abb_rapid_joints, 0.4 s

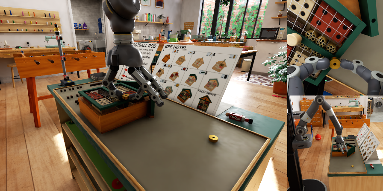R joints -5 31 3 124 -11 29 67, 496 52 110, 1 0 -100, 43 -90 1, 21, tips 0 -24 159, 30 124 157, 0 21 161, -30 124 157. Torso joints 767. Camera 186 -328 309, 67 65 -36, 69 -72 0
MoveAbsJ [-4.8,31.0,2.5,123.7,-11.0,29.1,67.2], vmax, fine, tool0;
g_MoveTo 20.8;
Set_thumb [0.0,-23.5,158.6];
Set_index [30.3,123.7,157.0];
Set_middle [0.0,20.6,160.7];
Set_ring [-30.3,123.8,157.2];
Set_torso [767.4];

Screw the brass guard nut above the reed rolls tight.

MoveAbsJ [-16.7,31.4,-11.0,123.8,5.2,29.4,105.4], vmax, fine, tool0;
g_MoveTo 3.6;
Set_thumb [0.0,-14.2,153.2];
Set_index [30.3,116.7,163.8];
Set_middle [0.0,4.9,152.9];
Set_ring [-30.3,114.3,164.6];
